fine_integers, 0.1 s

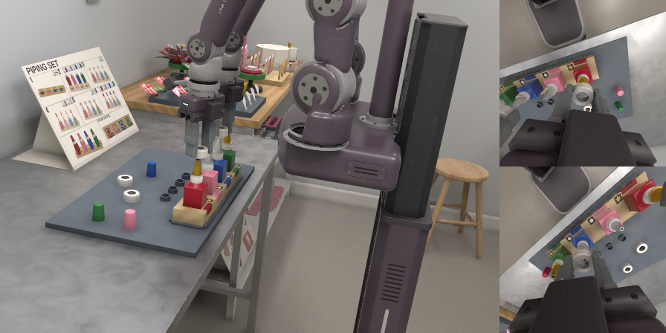R 314 -40 186, 0 0 -100, 48 88 0, 36. L 315 128 185, -1 0 -100, 47 88 0, 37. Base. Camera -22 1276 596, 18 -92 -35, -97 -22 10
31394,-4017,18603,-7692,-30434,-36,3626,31498,12833,18516,-7647,-30395,12,3672,0,0,0

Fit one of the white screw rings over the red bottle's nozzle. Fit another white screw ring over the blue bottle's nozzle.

31373,-4019,17840,-7705,-30428,-34,3130,31669,12889,17748,-7662,-30392,16,3120,5,3,0
